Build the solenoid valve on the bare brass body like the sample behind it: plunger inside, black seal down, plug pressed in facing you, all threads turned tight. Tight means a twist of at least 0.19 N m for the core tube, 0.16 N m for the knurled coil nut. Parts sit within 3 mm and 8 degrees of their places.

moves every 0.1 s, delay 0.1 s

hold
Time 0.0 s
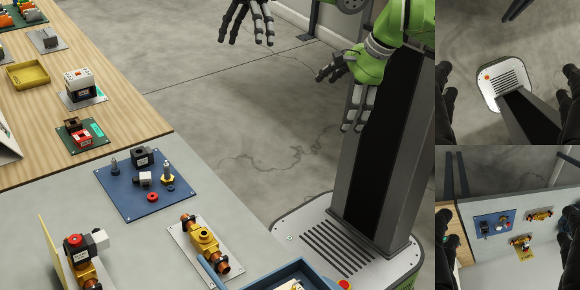C537 R517638537488586451560467427126t518426647i518574647m482574647r482426647e588625582 L568650484466593517476474593126t518574647i518426647m482426647r482574647e647622513

hold
Re499503499
hold
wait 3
B503498502
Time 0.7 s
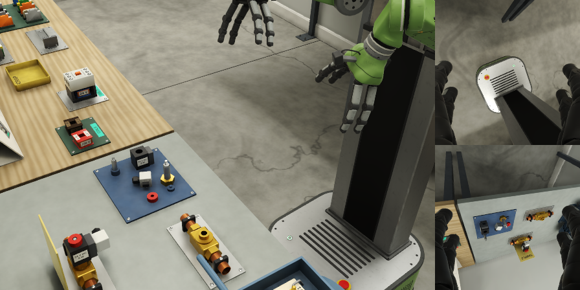C537 R517638537488586451560467427126t518426647i518574647m482574647r482426647e588626582 L567650484466593517476474593126t518574647i518426647m482426647r482574647e647622513

B510492506
B521483511
B532475516
B540469521
B546465525
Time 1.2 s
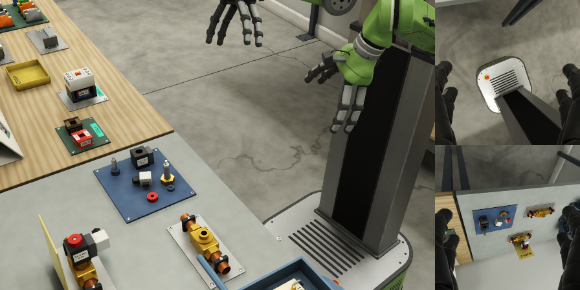C537 R507638534490586450563467430126t518426647i518574647m482574647r482426647e577626581 L559649483465592516472474592126t518574647i518426647m482426647r482574647e638622514

B551462527
B552461528
B550462527
B546464525
B541469522
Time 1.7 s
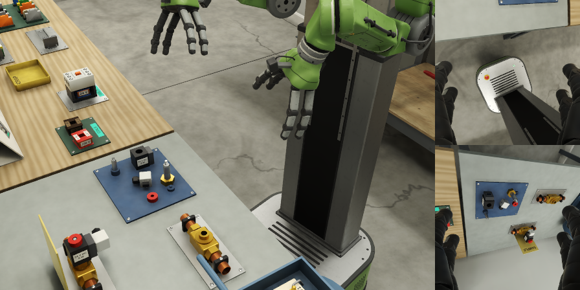C537 R474638523495586450569466436126t518426647i518574647m482574647r482426647e542626577 L531650477465593513463474589126t518574647i518426647m482426647r482574647e609622516

B533475518
B523482512
B513490507
hold
hold
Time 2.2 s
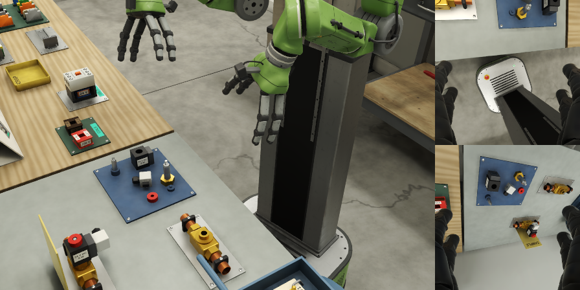C537 R458639516498586450572466440126t518426647i518574647m482574647r482426647e521626573 L517650473464593511459474587126t518574647i518426647m482426647r482574647e592622516

hold
hold
hold
hold
hold
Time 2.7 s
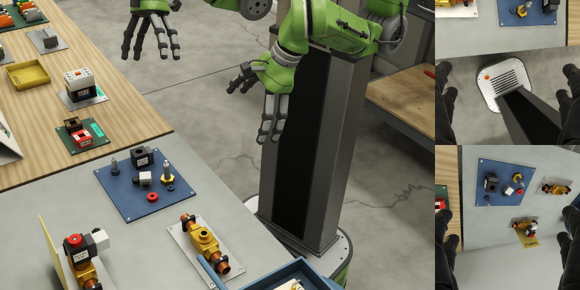C537 R460638516498586449572467440126t518426647i518574647m482574647r482426647e521626573 L519650473464593511459474587126t518574647i518426647m482426647r482574647e592622516

hold
hold
hold
R486502506500505500500 L492512493499498498500t500494500i500506500m500506500r500494500
R470504513500511500500 L480525484497496495500t500489500i500511500m500511500r500489500
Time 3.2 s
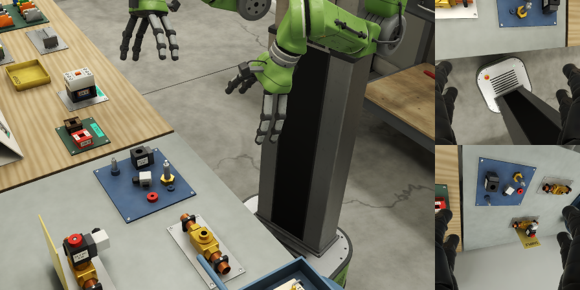C537 R460638516498586449572467440126t518426647i518574647m482574647r482426647e521626573 L519650473464593511459474587126t518574647i518426647m482426647r482574647e591622516

R459506519500514500500 L470532479495494493500t500488500i500512500m500512500r500488500
R457508523500516500500 L465534478494494493500t500491500i500511500m500511500r500489500
R458508529500517501500 L460533481493494495500t500493500i500511500m500511500r500489500
R462506534501518501500 L457531484492494496500t500495500i500511500m500511500r500489500
R467503539501518501500 L455528489492494497500t500495500i500511500m500511500r500489500
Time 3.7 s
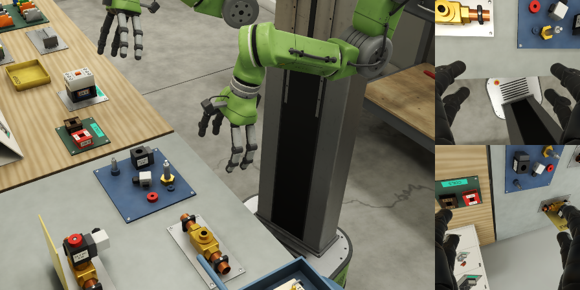C537 R438642528484586451553466422126t518426647i518574647m482574647r482426647e514628566 L501667462474597499448487584098t518558647i518444647m482444647r482556647e582628503

R472502543500518500500 L453525494492494499500t500494500i500511500m500511500r500489500
R479502547500519500500 L450521499491495501500t500493500i500511500m500511500r500489500
R486501550501520500500 L449518503491496502500t500492500i500511500m500511500r500489500
R496499551501521501500 L448515509492497503500t500491500i500512500m500512500r500488500
R505497551501522501500 L449512514493498505500t500491500i500512500m500512500r500488500
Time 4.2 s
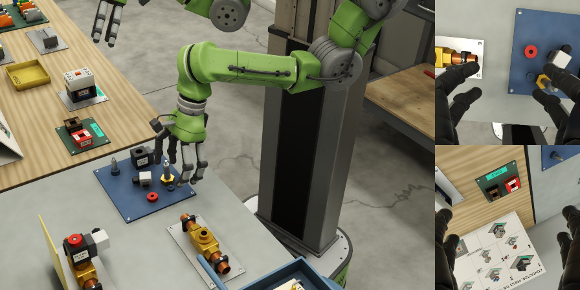C537 R425643552469586460524466409126t518426647i518574647m482574647r482426647e509629562 L475679460477596483440500580072t518548647i518460647m482460647r482540647e564631494

R515496549501522500500 L450509519493499506500t500491500i500512500m500512500r500488500
R522494544501521500500 L452507524494499507500t500491500i500512500m500512500r500488500
R525492536501520500500 L454505528495500507500t500488500i500506500m500506500r500494500
R526492528501518500500 L458503530496501507500t500488500i500506500m500506500r500494500
R524493521501515499500 L463501530497502507500t500487500i500504500m500504500r500496500
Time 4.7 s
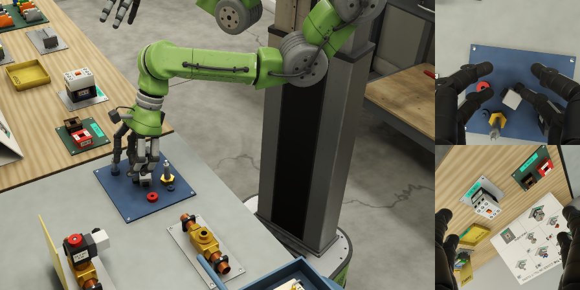C537 R433640575456586474489466407126t518426647i518574647m482574647r482426647e514628555 L449684471469591472438503579042t518533647i518475647m482475647r482525647e547629495

R520493515500512499500 L469499529498502507500t500495499i500510498m500510498r500490498
R512495508500507500500 L476499525499501506500t500481493i500529488m500529488r500471488
R506498503 L482499521499501505500t500498499i500502499m500502499r500498499
L491499513t500500501i500493502m500493502r500507502
hold
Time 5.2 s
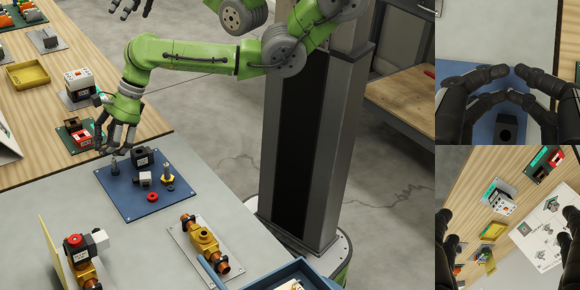C537 R439638581453586481476466409126t518426647i518574647m482574647r482426647e517626549 L435684484460587470440501580009t518517644i518492642m482491643r482509643e537626499

L501499500
Lm500497501r500503501
hold
R501499500
L502499500
R502498501 L502498500
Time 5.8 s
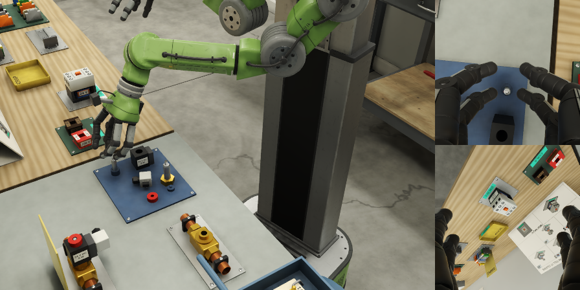C537 R439638580453586481476466409126t518426647i518574647m482574647r482426647e517626549 L434684484460587470440500580026t518521646i518480646m482479647r482521647e536626499

hold
R502499500
hold
hold
L501507500
L501514500
